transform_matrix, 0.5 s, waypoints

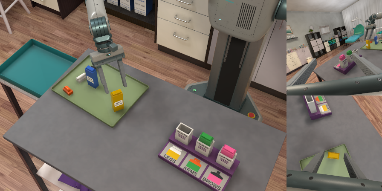R 634 -295 152, 24 37 -90, 84 -54 0, 70. L 488 421 249, 75 -65 -7, -66 -74 -12, 128. Base. Camera 1344 289 1243, -53 -33 -78, -53 85 -1
right matrix: 0.487 0.841 0.237 0.634 0.756 -0.541 0.368 -0.295 0.437 0.000 -0.899 0.152; gripper: 0.070
left matrix: -0.028 -0.658 0.752 0.488 -0.139 -0.743 -0.655 0.421 0.990 -0.123 -0.071 0.249; gripper: 0.128
base: 0.000 0.000 0.000

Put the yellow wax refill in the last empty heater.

right matrix: 0.488 0.840 0.238 0.634 0.755 -0.543 0.368 -0.295 0.439 0.000 -0.899 0.108
left matrix: -0.029 -0.658 0.752 0.488 -0.139 -0.743 -0.655 0.421 0.990 -0.124 -0.070 0.249
